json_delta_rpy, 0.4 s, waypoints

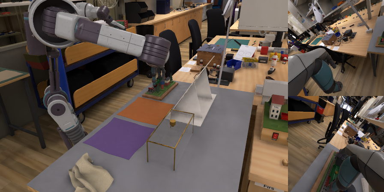R 608 -74 921, 0 0 -100, 81 58 0, 92, tips 22 2 154, 34 115 155, 9 115 155. L 522 403 1128, 0 0 -100, -100 0 0, 35, tips 21 -20 153, 21 -96 155, 9 -54 93. Base. Camera -97 -1350 1506, 38 82 -44, 90 -44 -3

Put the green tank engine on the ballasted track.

{"right": {"position": {"x": -0.1, "y": 0.0, "z": 0.0}, "rotation": {"roll": 0.1, "pitch": 0.0, "yaw": 0.0}, "grip": 0.84, "thumb": {"thumb_x": 0.0, "thumb_y": -3.4, "thumb_z": -0.2}, "index": {"index_x": 0.1, "index_y": 4.4, "index_z": 0.0}, "middle": {"middle_x": 0.0, "middle_y": 4.0, "middle_z": 0.0}}, "left": {"position": {"x": -0.2, "y": 0.0, "z": 0.1}, "thumb": {"thumb_x": -0.1, "thumb_y": 0.1, "thumb_z": 0.0}, "index": {"index_x": 0.3, "index_y": 0.0, "index_z": 0.0}, "middle": {"middle_x": 0.0, "middle_y": -0.2, "middle_z": -0.8}}, "base": {"forward": -0.1, "left": -0.1, "turn_left": 0.0}}
